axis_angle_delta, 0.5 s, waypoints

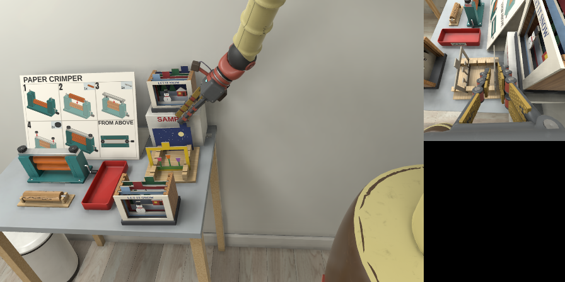R 625 -502 151, 69 14 -71, 20 -98 0, 16. Base. Camera 281 300 719, 24 -75 -62, -97 -24 -8

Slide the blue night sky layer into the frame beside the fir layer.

position: -0.1 -0.1 -1.9; rotation: 0.25 -0.91 -0.32 0.6; gripper: 0.0
base: 0.0 0.0 0.0
